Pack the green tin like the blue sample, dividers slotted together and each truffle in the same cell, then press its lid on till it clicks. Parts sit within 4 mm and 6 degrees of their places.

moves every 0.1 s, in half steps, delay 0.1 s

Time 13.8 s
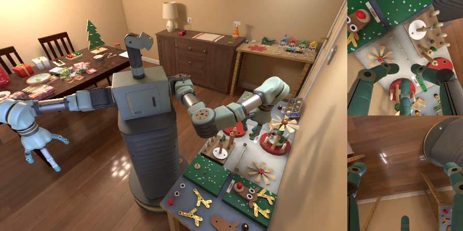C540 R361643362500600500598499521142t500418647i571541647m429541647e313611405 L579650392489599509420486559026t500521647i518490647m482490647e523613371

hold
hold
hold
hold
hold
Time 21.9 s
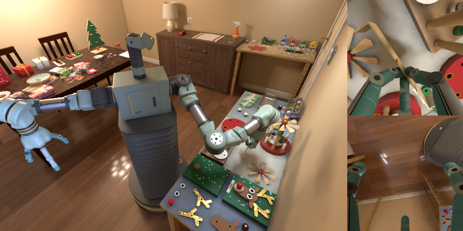C540 R362643363500600500598500521142t500418647i571541647m429541647e313611405 L594692409489599508421486560000t500509647i506495646m494495646e537651379

L500362502
L502360502
L506362506
L523370517498502500500
L543380532498506498500
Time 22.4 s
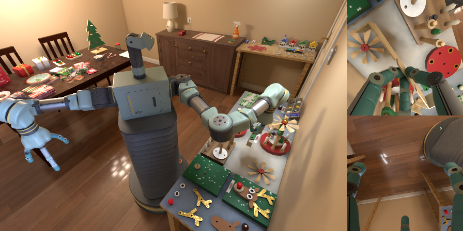C540 R362643363500600500598500521142t500418647i571541647m429541647e313611405 L594664409489599508421486560000t500509647i506495646m494495646e539625376

L568398547496510496500
L586418559494512494500
L600442568494514494500e586440563
L607460572492516492500
L611472574492516492500
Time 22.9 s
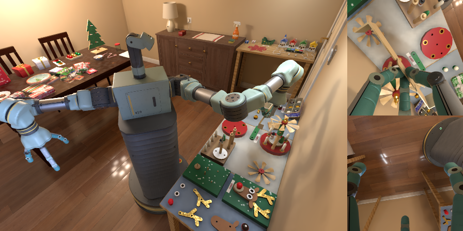C540 R362643363500600500598500521142t500418647i571541647m429541647e313611405 L609646419493600506426490566000t500509647i506495646m494495646e551606384

L611478576492516492500
L605480572492516492500
L596482566492514492500
L576484553494512494500
L555488538496508494500
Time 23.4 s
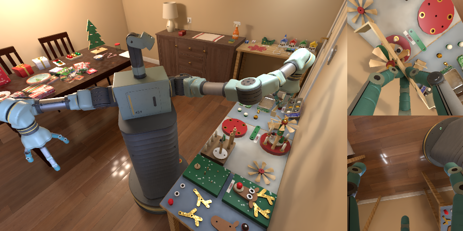C540 R362643363500600500598500521142t500418647i571541647m429541647e313611405 L631642433498600501433498574000t500509647i506495646m494495646e569600401

L529492521
hold
L502496504
hold
hold
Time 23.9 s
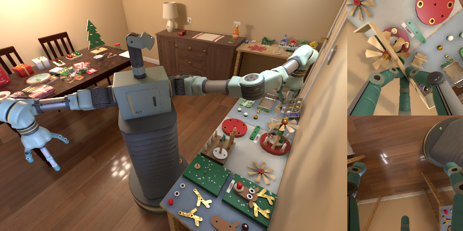C540 R362643363500600500598500521142t500418647i571541647m429541647e313611405 L636641436500600500435500576000t500509647i506495646m494495646e575599408

hold
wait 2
L496498500
hold
hold
L498496502
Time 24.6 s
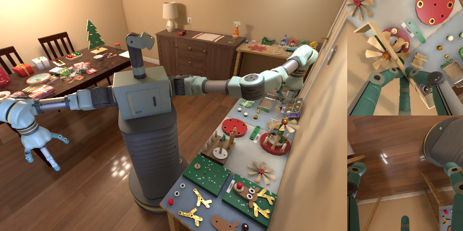C540 R362643363500600500598500521142t500418647i571541647m429541647e313611405 L636641436500600500435500576000t500509647i506495646m494495646e574599408

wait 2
B498503502
B493511508
B485522516
B476534524
L511506515498500502500 B469543531
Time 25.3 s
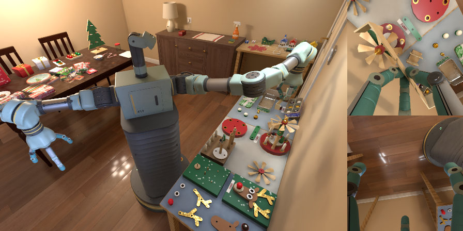C540 R368644364501600501597499524142t500418647i571541647m429541647e317611406 L640640445501600501433500574000t500509647i506495646m494495646e579599414

B465550536
B463552538
B463552538
B465549536
B470543532
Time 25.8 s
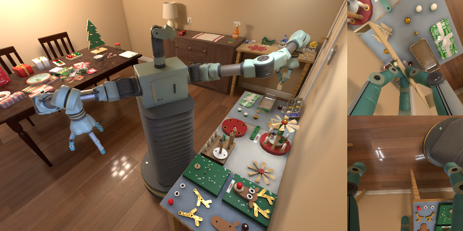C540 R403643380500600500593500536142t500418647i571541647m429541647e344611413 L662641495500600500424500565000t500509647i506495646m494495646e603599453

B476534525
B484523517
B492512508
hold
hold
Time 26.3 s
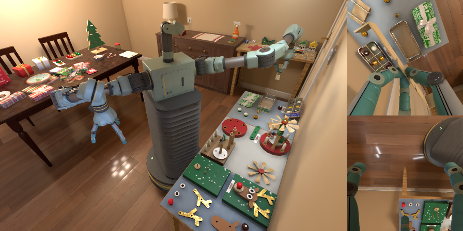C540 R419643389500600500591501542142t500418647i571541647m429541647e361611419 L670641522500600499420500560000t500509647i506495646m494495646e615599479

hold
hold
L503502511
hold
hold
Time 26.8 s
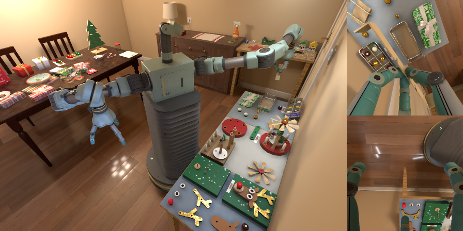C540 R418643389500600500591500542142t500418647i571541647m429541647e361611419 L669641521500600500420500560000t500509647i506495646m494495646e616599479

hold
hold
hold
hold
hold
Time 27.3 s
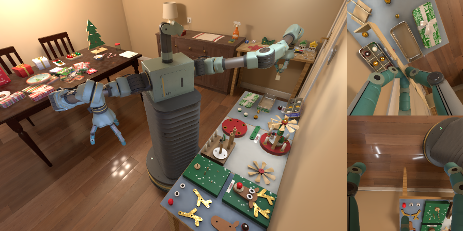C540 R418643388500600500591500542142t500418647i571541647m429541647e361611419 L669641520500600500420500560000t500509647i506495646m494495646e616599480

L498516501
L498536501
L497570503
L497598505
L497622505
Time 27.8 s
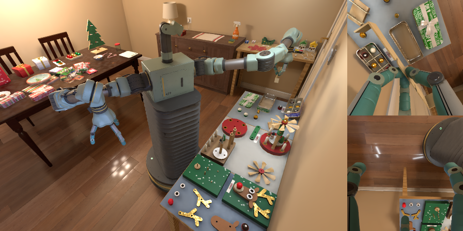C540 R418643388500600500591500542142t500418647i571541647m429541647e361611419 L669648520500600500420500560000t500509647i506495646m494495646e616603478

L496634507
L495638505
L494638507
L495632505
L495620505
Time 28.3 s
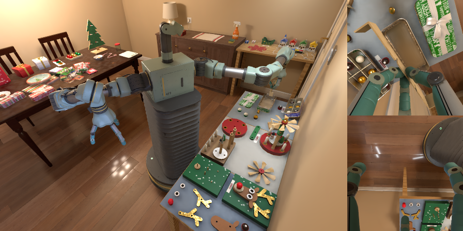C540 R418643388500600500591500542142t500418647i571541647m429541647e361611419 L669675521500600500420500560000t500509647i506495646m494495646e617625475

L495594505
L495568503
L497538503
L498516501
hold
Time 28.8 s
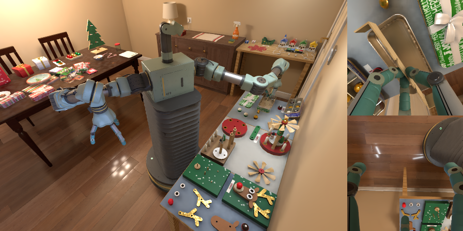C540 R418643388500600500591500542142t500418647i571541647m429541647e361611419 L668692522500600500420500560000t500509647i506495646m494495646e616640476

hold
hold
L510496517
L520496532
L527496545
L528498543
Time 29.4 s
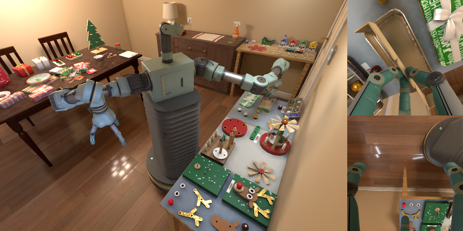C540 R418643388500600500591500542142t500418647i571541647m429541647e361611419 L670692524500600500420500560000t500509647i506495646m494495646e617641478

L519498530
hold
hold
hold
L504496509
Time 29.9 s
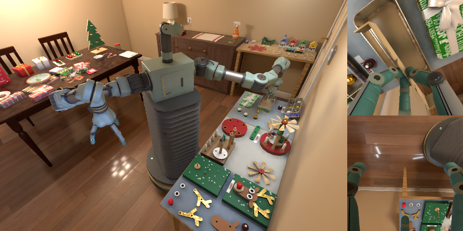C540 R418643388500600500591500542142t500418647i571541647m429541647e361611419 L673692529500600500420500560000t500509647i506495646m494495646e620640485

L511496520
L520496532
L527498540501498498500
L526498536
L519498528
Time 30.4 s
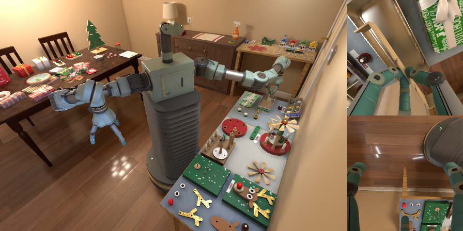C540 R418643388500600500591500542142t500418647i571541647m429541647e361611419 L677692534500600500419500559000t500509647i506495646m494495646e621640490

L510496517
hold
hold
hold
L489498487
L477498471500502500500
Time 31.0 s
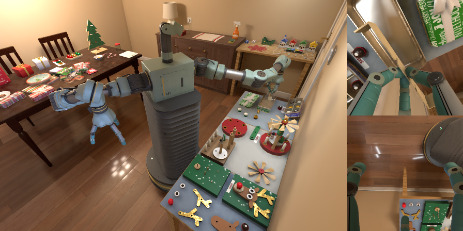C540 R418643388500600500591500542142t500418647i571541647m429541647e361611419 L679692536501600500419500559000t500509647i506495646m494495646e623640495

L459498446
L448498432
L449498435
L459498450499502502500
L474498472
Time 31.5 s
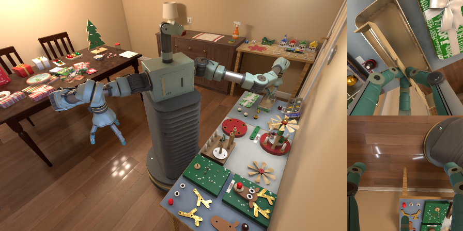C540 R419643388500600500591500542142t500418647i571541647m429541647e361611419 L672692526501600500420501560000t500509647i506495646m494495646e618641482

hold
hold
hold
hold
hold
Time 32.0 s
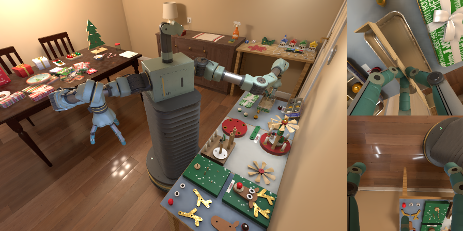C540 R418643388500600500591500542142t500418647i571541647m429541647e361611419 L669693523500600500420500560000t500509647i506495646m494495646e616641477

L500502500505498503500
L500510500511498505500
L501522498514498508500
L499530498515500506500
L497526495511500505500
